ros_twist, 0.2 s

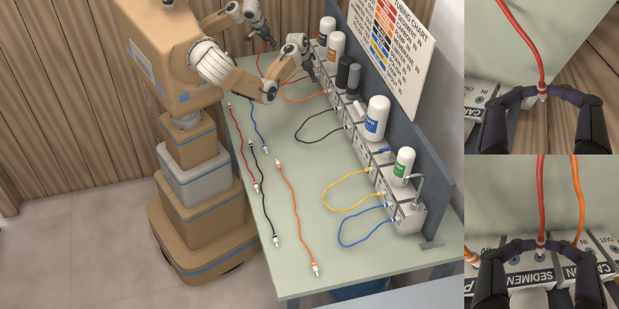R 547 -131 64, 39 0 -92, 33 93 14, 9, tips 0 -14 129, 0 11 131. L 507 129 96, 41 1 -91, -9 100 -3, 9, tips 0 14 130, 0 -12 130. Base. Camera -520 -1412 1428, 30 60 -74, 85 -52 -7

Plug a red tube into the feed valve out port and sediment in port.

right_twist: {linear: {x: 0.008, y: -0.006, z: -0.003}, angular: {x: 0.00, y: 0.00, z: 0.00}}
right_gripper: {position: 0.000}
right_thumb: {thumb_x: 0.000, thumb_y: 0.000, thumb_z: 0.000}
right_index: {index_x: 0.000, index_y: 0.000, index_z: 0.000}
left_twist: {linear: {x: 0.000, y: 0.000, z: 0.000}, angular: {x: 0.00, y: 0.00, z: 0.00}}
left_gripper: {position: 0.000}
left_thumb: {thumb_x: 0.000, thumb_y: 0.000, thumb_z: 0.000}
left_index: {index_x: 0.000, index_y: 0.000, index_z: 0.000}
cmd_vel: {linear: {x: 0.000, y: 0.000}, angular: {z: 0.00}}
